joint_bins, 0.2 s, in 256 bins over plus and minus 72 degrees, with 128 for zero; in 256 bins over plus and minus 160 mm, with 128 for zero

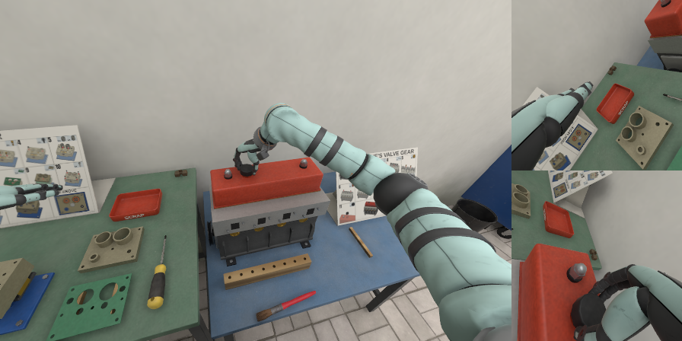R joints 69 45 -42 87 94 -86 34, 588 -119 1048, 0 -1 -100, 77 64 -1, 37, tips 12 15 104, 21 63 105, 6 64 105. L joints 44 99 -26 124 106 -73 55, 437 325 1107, -1 0 -100, -98 21 1, 25, tips 46 -87 63, 22 -120 81, 4 -129 86. Torso joints 277. Base. Head -14 33. Camera 128 -21 1417, 75 -21 -62, -25 -97 2

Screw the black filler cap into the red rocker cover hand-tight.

134 129 117 137 111 114 189 69 128 128 128 128 127 128 128 128 128 128 128 128 128 128 128 128 77 128 128 128 128 128 128 128 128 128 128 128 128 128 128 128
